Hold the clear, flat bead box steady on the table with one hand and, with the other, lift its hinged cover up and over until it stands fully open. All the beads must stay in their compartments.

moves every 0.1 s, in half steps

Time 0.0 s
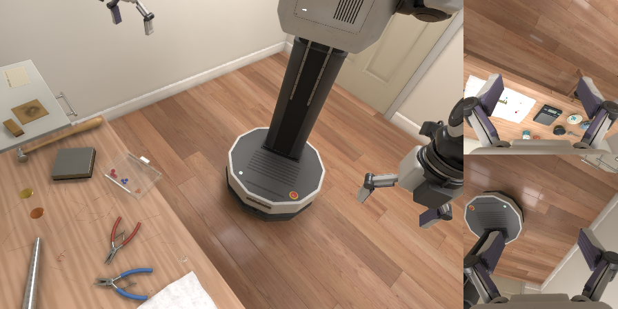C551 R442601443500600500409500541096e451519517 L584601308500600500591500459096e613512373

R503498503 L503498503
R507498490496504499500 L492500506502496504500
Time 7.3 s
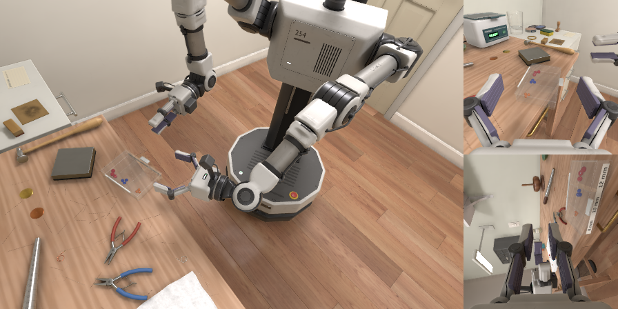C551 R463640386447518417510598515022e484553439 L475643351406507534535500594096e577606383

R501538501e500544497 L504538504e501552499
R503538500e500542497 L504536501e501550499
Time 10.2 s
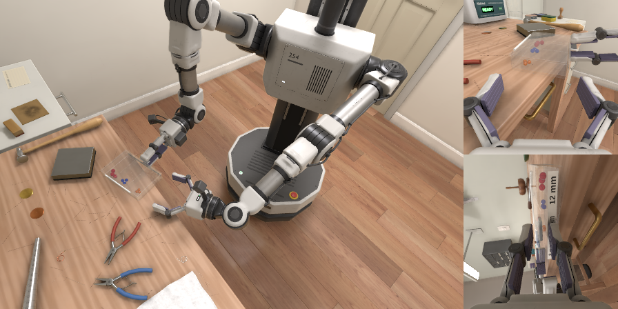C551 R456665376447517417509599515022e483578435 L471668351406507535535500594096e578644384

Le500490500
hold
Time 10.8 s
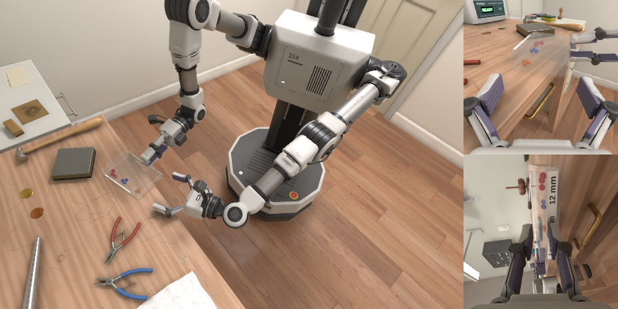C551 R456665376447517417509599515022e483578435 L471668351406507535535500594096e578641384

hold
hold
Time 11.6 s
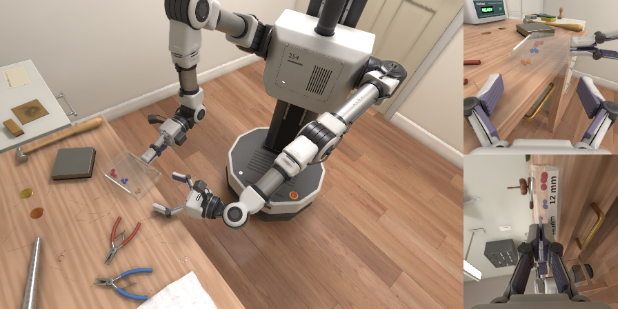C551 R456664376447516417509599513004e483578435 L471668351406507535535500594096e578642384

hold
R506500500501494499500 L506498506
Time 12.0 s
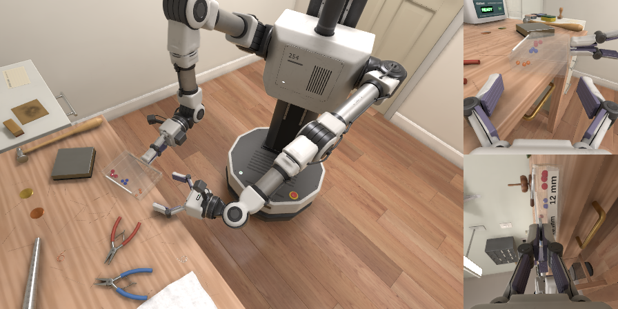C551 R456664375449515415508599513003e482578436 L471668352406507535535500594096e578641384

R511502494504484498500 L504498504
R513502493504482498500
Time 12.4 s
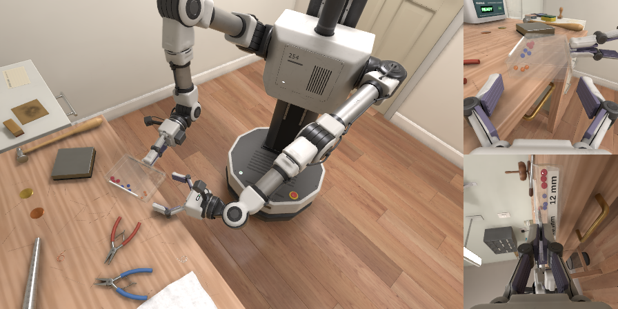C551 R458664374458515410506599514004e478579439 L471668352406507535535500594096e578643384

R511502494504484498500
R508502494504488498500
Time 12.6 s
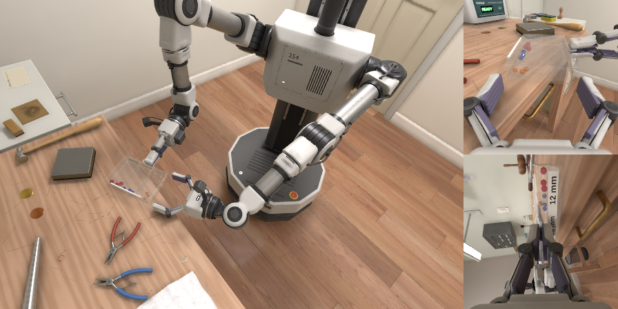C551 R459664373462515409506599514004e476579441 L471669352406507534535500594096e578643384

R508502494504490498500
hold
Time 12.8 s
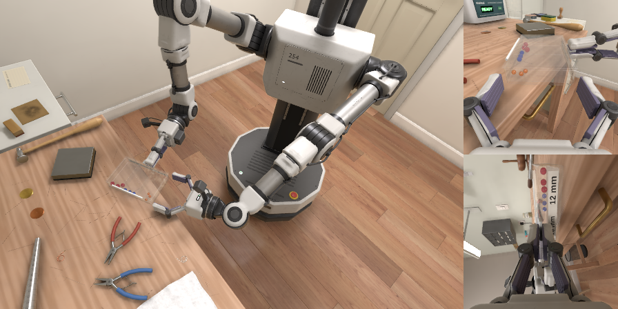C551 R459664373465515408505599514004e475579441 L471669352406507535535500594096e578643384

hold
hold
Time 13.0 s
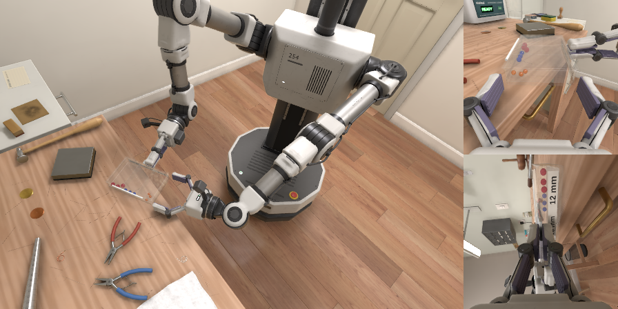C551 R459664373465515408505599514004e475579442 L471669352406507535535500594096e578643384

R506502500
R511504500504500498500
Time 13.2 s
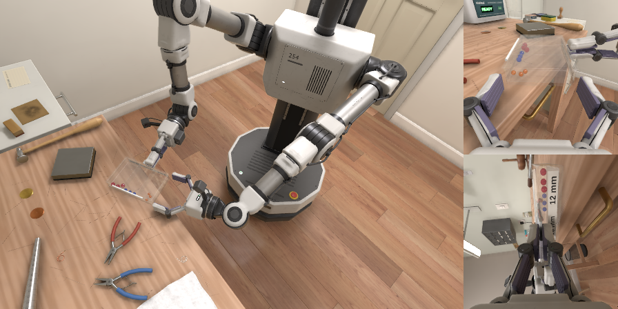C551 R459664373465515408505599514004e475579442 L471669352406507535535500594096e578643384

R514506500 L504498504e503518506
R517506500504500498500 Le503518506
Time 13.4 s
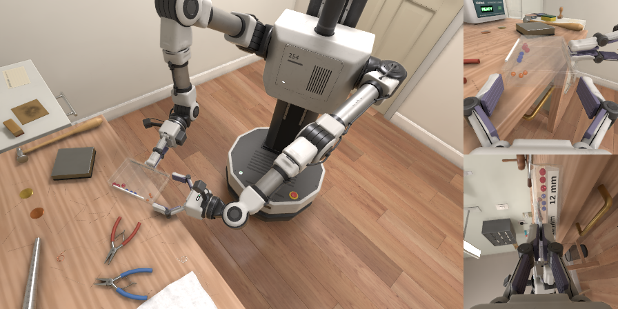C551 R460664372464515408506599514004e476579440 L471669352406507534535500594096e578644384

R514504500504500498500
R511504503
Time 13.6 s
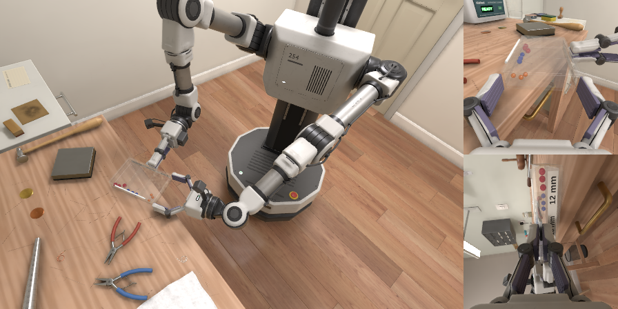C551 R461664372463515408506599514004e477579439 L471669352406507534535500594096e578645385

R511502503
R510502501504496498500
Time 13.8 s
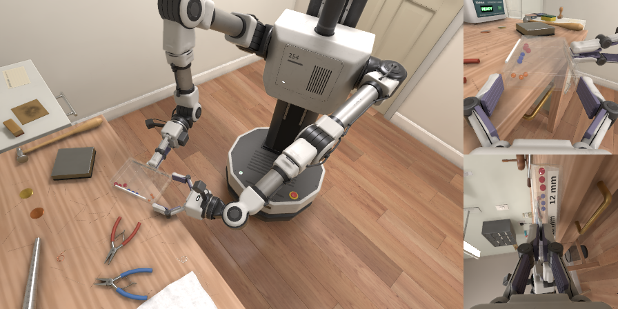C551 R462665372463515408506599514004e478579438 L471669352406507535535500594096e578646385

R510502498504494498500
R510502496504490498500
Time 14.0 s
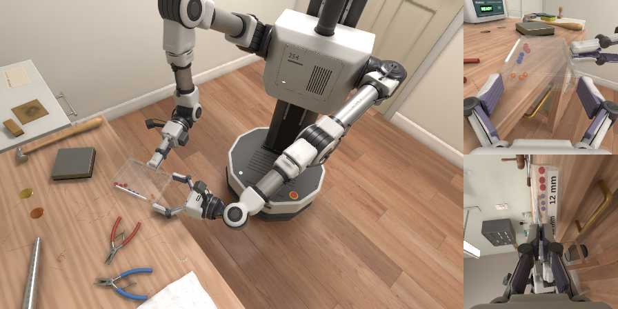C551 R462665372464515408506599514004e478579438 L471669352407507535535500594096e578646385

R511502494504490498500
L503496506
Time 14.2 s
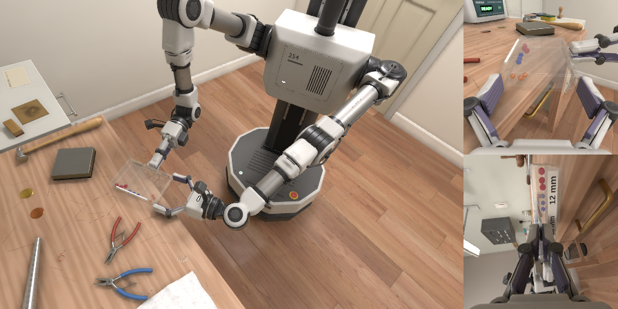C551 R462665372465516408506599515004e478579438 L471669351407507535535500594096e579646385

R501498501500502500500 L506496506500500500500
hold
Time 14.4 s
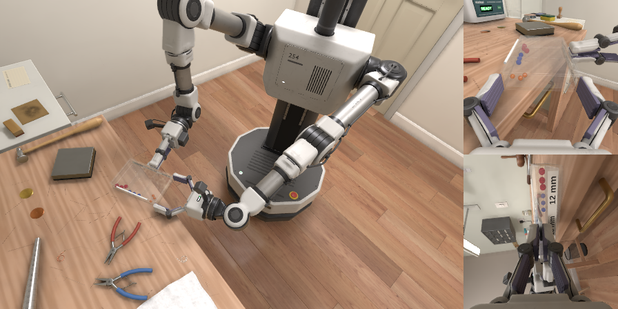C551 R462664372465515408505599514004e478579438 L471669351407507535535500594096e579646384

hold
hold
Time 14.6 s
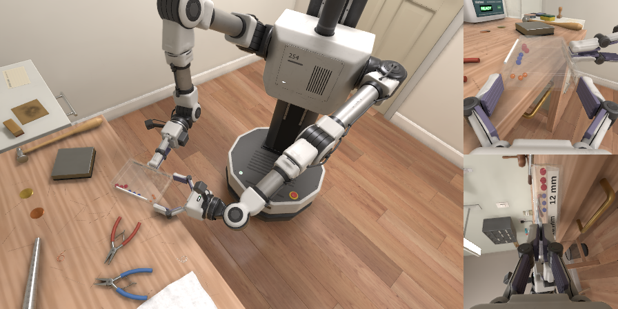C551 R462664372465514408505599513004e478579438 L471669351407507535535500594096e579646384

R501500501
hold
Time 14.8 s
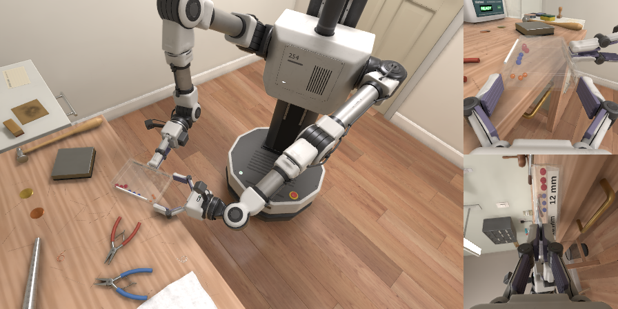C551 R462664372465514408505599513004e478579438 L471669351407507535535500594096e579646384

hold
R503502500
R506504500
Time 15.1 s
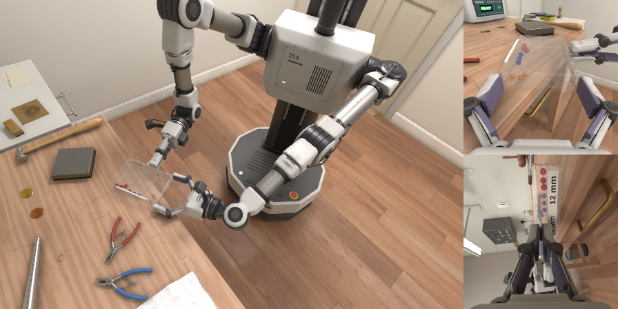C551 R462664372465514408505599513004e478579438 L471669351407507535535500594096e578645384

R507504498 Le500514503
R510504498 L503496506
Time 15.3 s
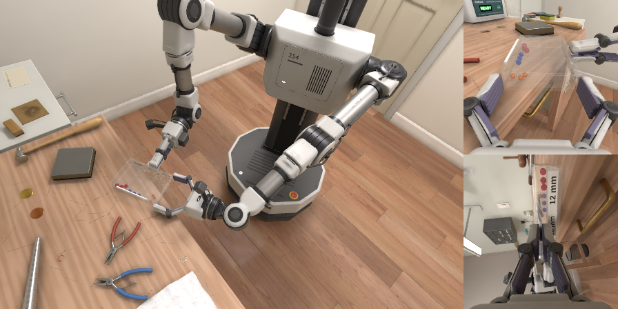C551 R462664372464514408505599513004e478580438 L471669351407507535536500593096e579646384

Le499502504
R508504497 Le499488501
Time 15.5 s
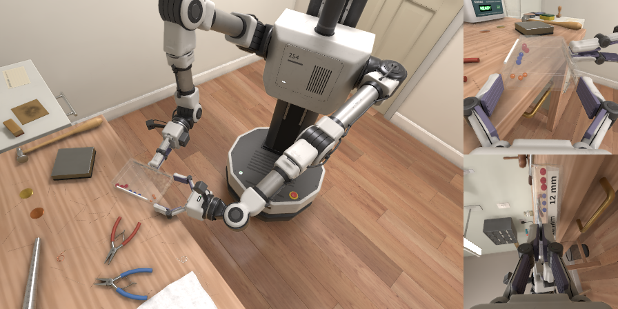C551 R463664372464514408505599513004e479580437 L472669351407507536536500593096e579646384

hold
L499496507
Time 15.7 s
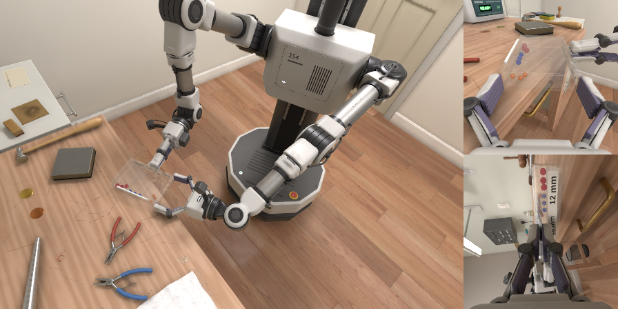C551 R463664372464514408505599513004e479580437 L472669351407507536536500593096e579645384

hold
hold
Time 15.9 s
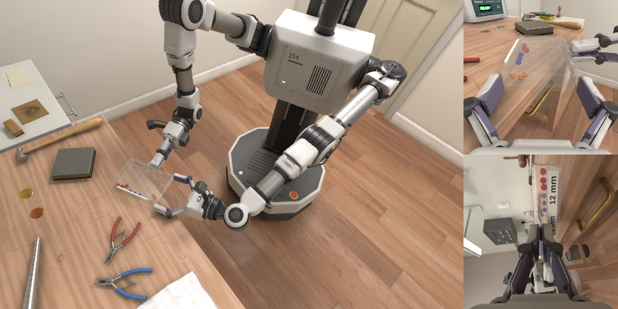C551 R463664372464514408505599513004e479580437 L472669351407507536536500593096e579645384

R506502497504498498500
R503502500 Le499498504
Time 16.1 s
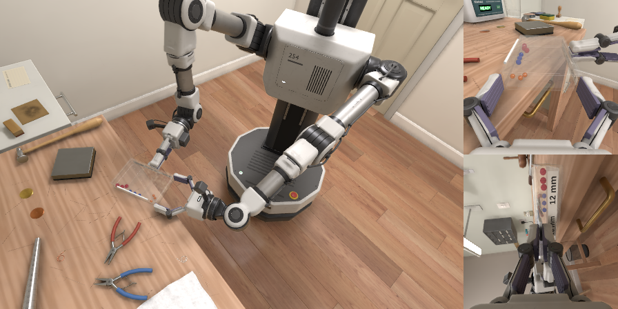C551 R463664372464514408505599513004e479580437 L472669351407507536536500593096e579646384

R499502501 L499496507
R496504504
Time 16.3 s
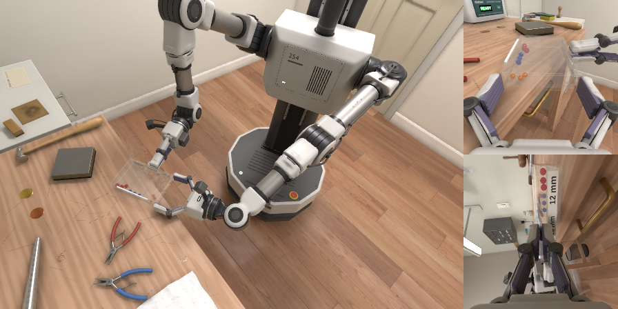C551 R462664372465514408505599513004e478580438 L472669351407507535536500593096e579645384

R496504504504496498500
R497504503504492498500
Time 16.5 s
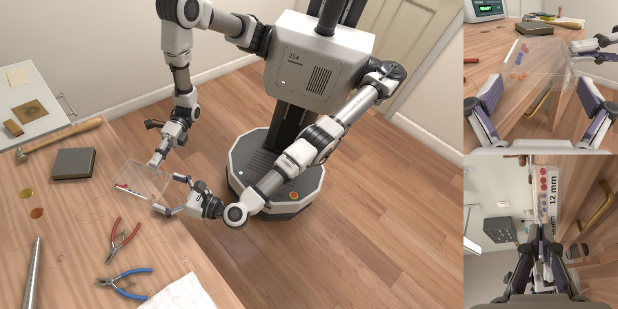C551 R462665372466514407505599513004e477580439 L471669352407507535535500594096e578646385

R499502501504490498500 L506496503e500494500
R501502499504486498500 Le500492500
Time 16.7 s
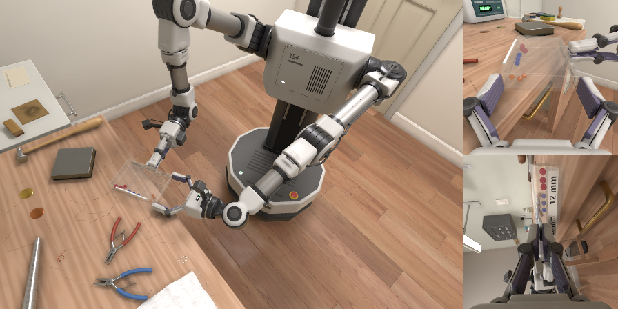C551 R461665372469514406504599513004e474580441 L471669352407507535535500594096e578645385

R503502497504486498500
R504502498503488500500 L507496501
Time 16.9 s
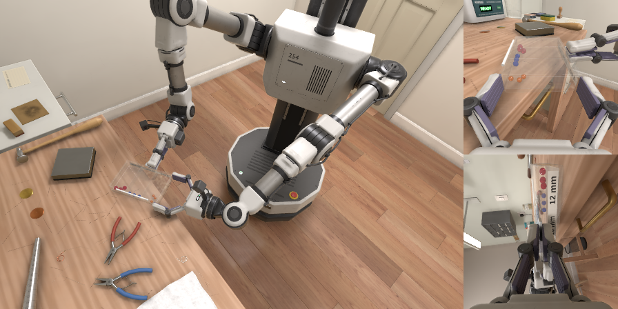C551 R461665371472514405504599513004e472581443 L471669352407507535535500594096e578645385

R503502500
R504502501504494498500 Le503498500
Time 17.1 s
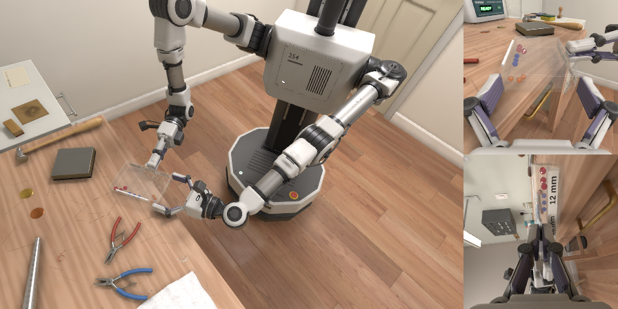C551 R461665371473514405504599513004e471581443 L471669352407507535535500594096e578646385

hold
hold
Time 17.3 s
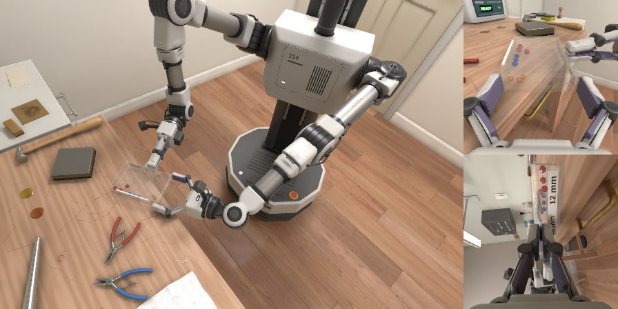C551 R461665371473514405504599513004e471581444 L471669352407507535535500594096e578645384

hold
R507502498503498500500
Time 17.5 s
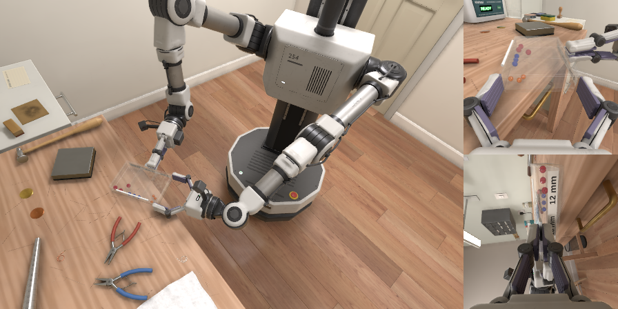C551 R461665371473514405504599513004e471581444 L471669352407507535535500594096e578645384

R510502496503502500500
R514502494504506498500
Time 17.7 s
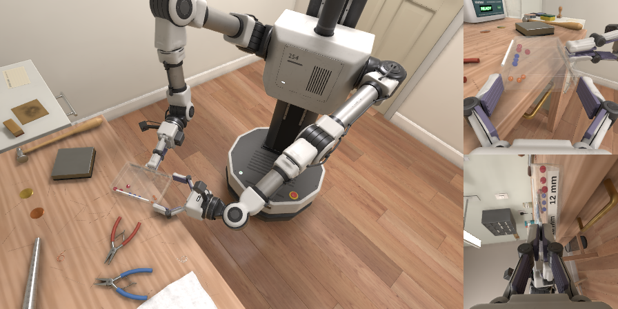C551 R461665371473513405504599513004e472581443 L471669351407507535535500594096e578645384

R517502497504510498500
R518502498504512498500
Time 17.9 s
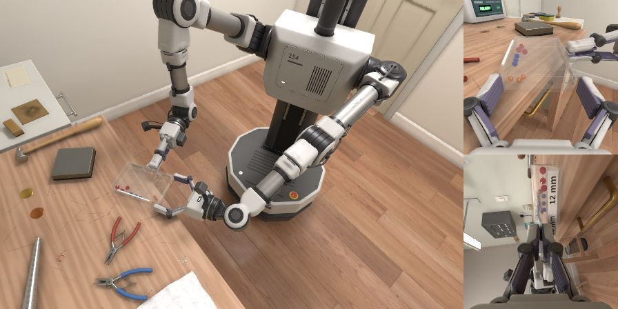C551 R462665371470514406504599513004e475580441 L472669351407507536536500593096e579646384

R517502500503510500500
R514502500 Le494492506
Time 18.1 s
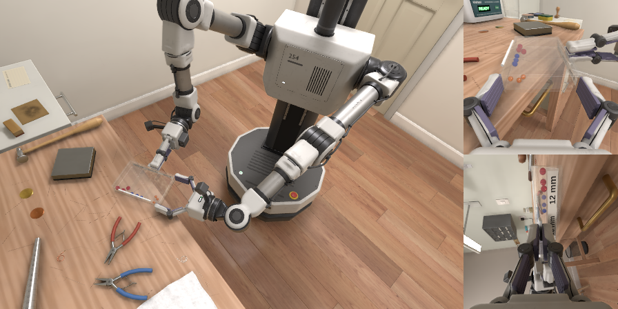C551 R463665371467513407504599513004e478580438 L473669351407507537537500593096e579646384

L493496507500494500490
R507502498504502498500 L492496506500494500490e495494509
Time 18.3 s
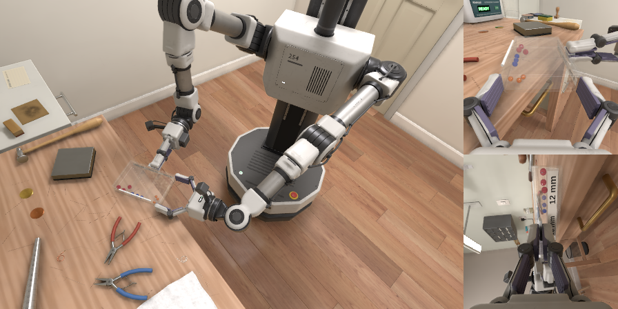C551 R463665371466513407504599513004e478580438 L473669351407507537537500593096e579644384

L492496506500494500490
R508502497
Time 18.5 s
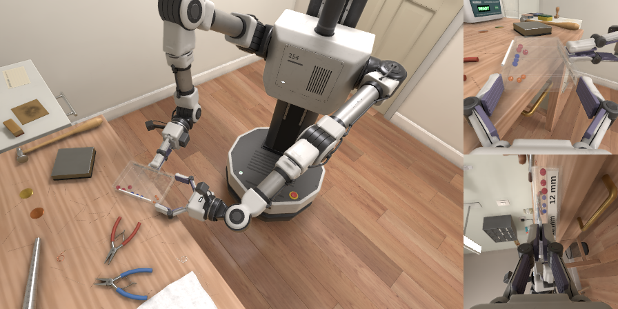C551 R463664371466514407505599513004e478580437 L473669351407507537537500593095e579645384

hold
hold
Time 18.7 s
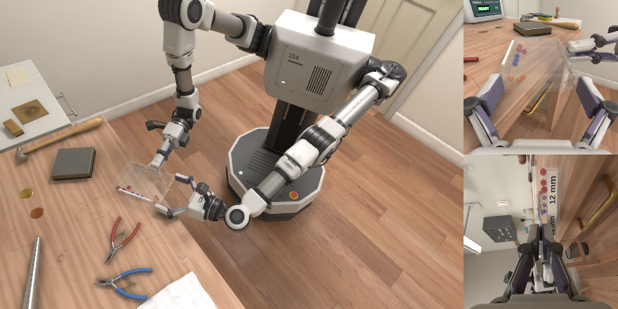C551 R463664371466514407505599513004e479580437 L473669351407507537537500593095e579645384

L490496507500494500510
hold
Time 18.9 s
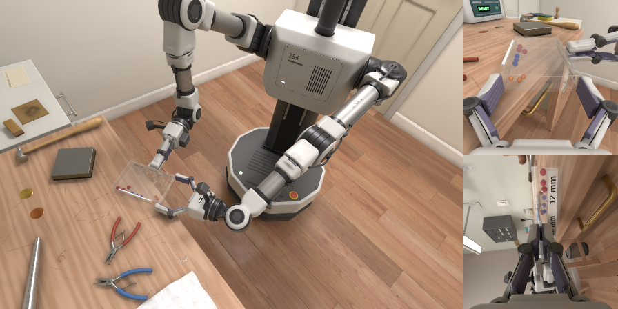C551 R463664371466514407505599513004e479580437 L473669351407507537537500593096e579645384

R506504494504498498500
R497504489504492498500
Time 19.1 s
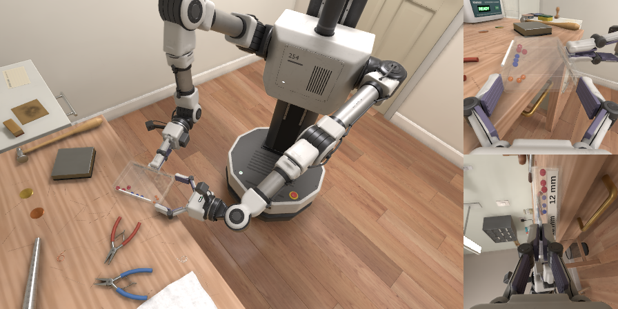C551 R463664371466514407505599513004e479580437 L473669351407507537537500593096e579645384

R491504483504490498500
R487504482504488498500
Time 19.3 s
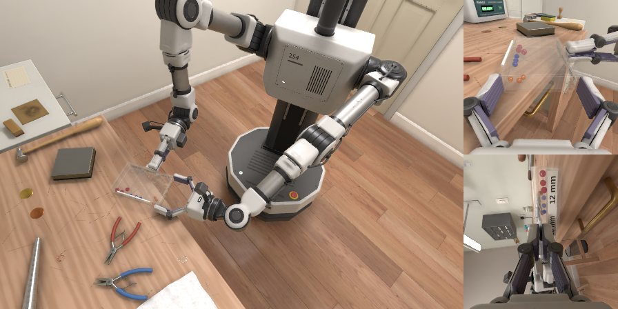C551 R462665370469514406504599513004e476580439 L472669351406507535535500594096e579645384

R493502485
R500502489504498498500
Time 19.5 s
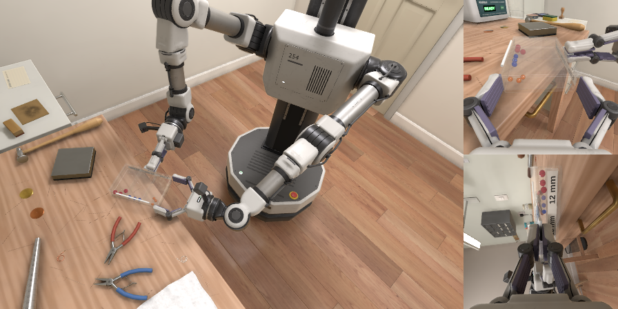C551 R461665369472514405504599513004e474581441 L471669350406507533534499594096e579645384

R510502490504506498500
R517502491504510498500
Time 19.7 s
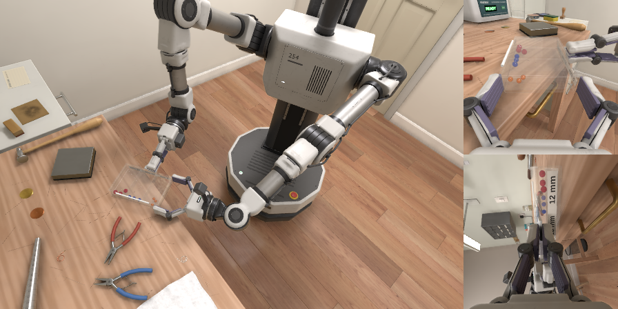C551 R461665369469514406504599513004e475581440 L471669350406507533533500594096e579645384

R520502491503512500500
R520502491503510500500
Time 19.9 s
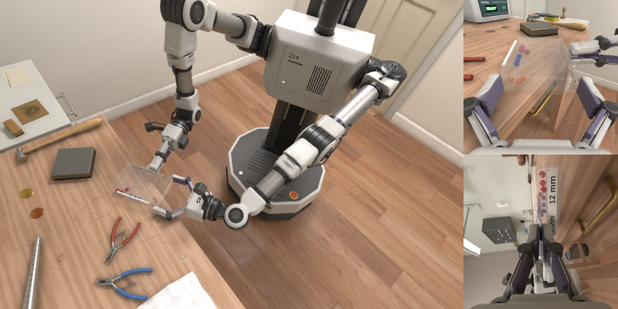C551 R463665369464514408505599513004e480580436 L471669350406507533533500595096e579645384

R515502493503508500500
R511502491 L503496520
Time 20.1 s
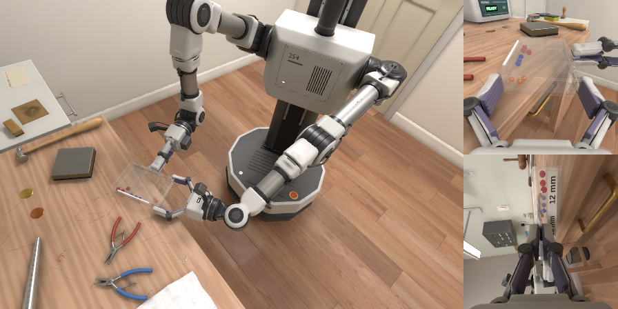C551 R464665369461514409505599513004e484580433 L471669350406507533533500595096e579645384

L503496520500506500460
L503496520500504500460e497498500
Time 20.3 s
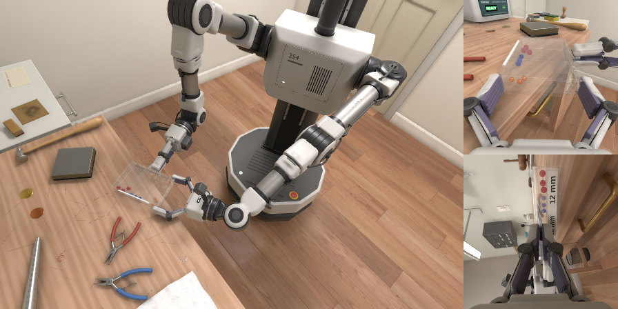C551 R464665369460514409505599513004e485580432 L471669350406507533533500594096e579646384

L503496520499504501460e497494500
Le497498500
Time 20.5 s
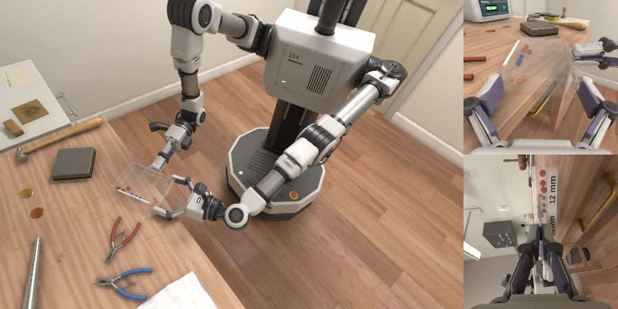C551 R464665369461514409505599513004e485579432 L471669350406507532533500595095e579644384

hold
hold
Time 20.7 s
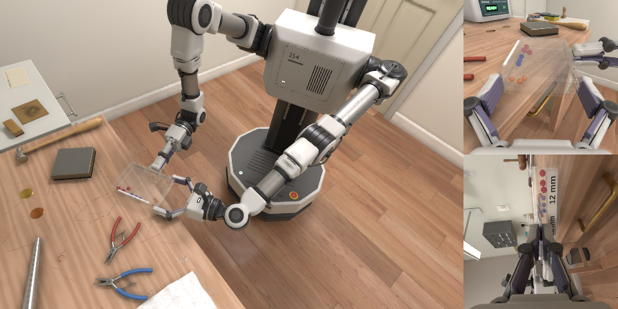C551 R464665369461514409505599513004e485580432 L471669350406507532533500595095e579644384

R504502496503498497500
R503502500503500497500
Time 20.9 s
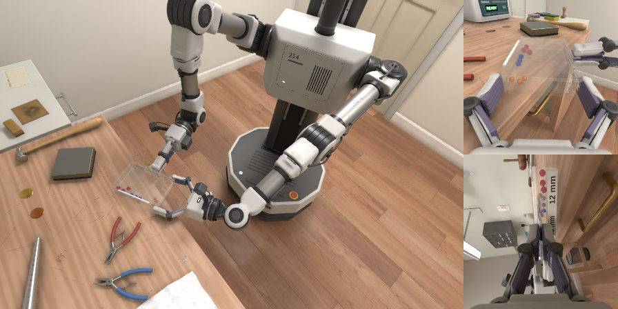C551 R464665369461514409505599513004e485579432 L471669350406507533533500595095e579644384

R503500506503502497500
R503498511504504496500
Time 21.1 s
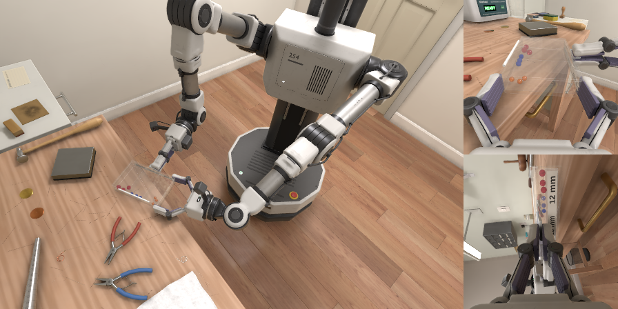C551 R464665370460514410506599513004e484579432 L471669351406507533534500594095e578643384

R502494513505504491500
R502488513507502487500
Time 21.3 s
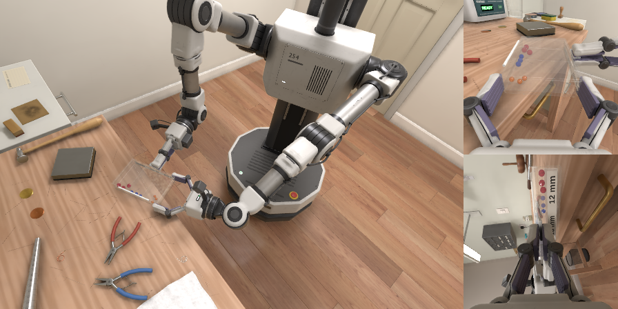C551 R464664371459516410508599515004e485578433 L471669352406507535535499594095e578643384

R500482511505502483500 L506498506499500501500
R500478508505502480500
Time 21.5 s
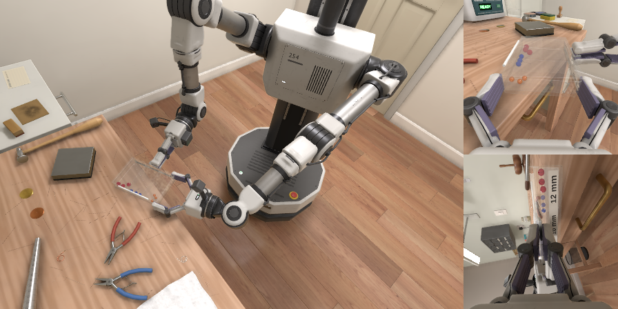C551 R464662372460519411511598516004e485575435 L471669352407508535535500594095e578643384

R499476507505502477500
R500482506505504477500
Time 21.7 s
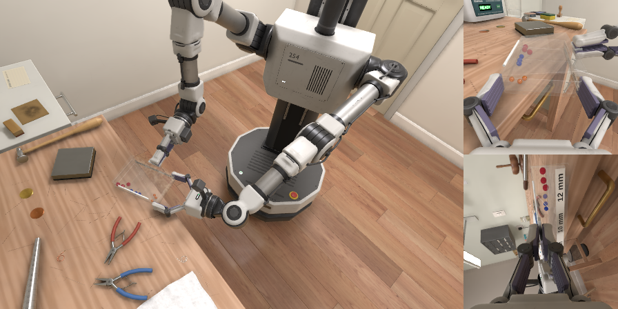C551 R464660372461524411517597519005e484572439 L471669352407508535535500594095e578644385

R500484506505504477500
R500486506505504480500
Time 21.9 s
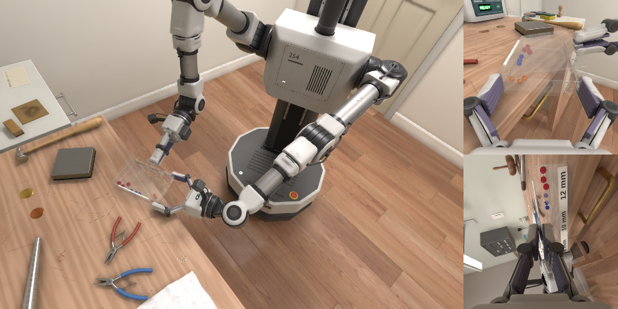C551 R464659372462527412522596520005e485569441 L471669352407508535535500594095e578644385

R500490506
R502494507500504489500
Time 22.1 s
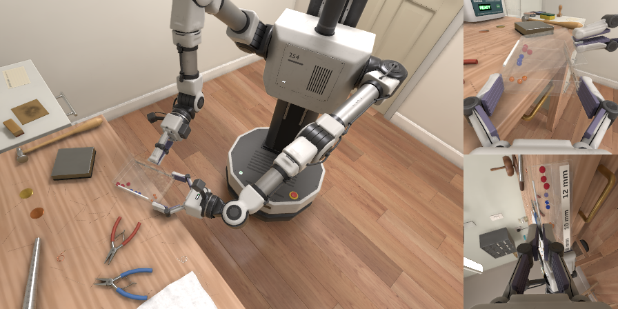C551 R463658372462529412523595521005e485567443 L471668352407508535535500594095e578644385

R502498507
hold
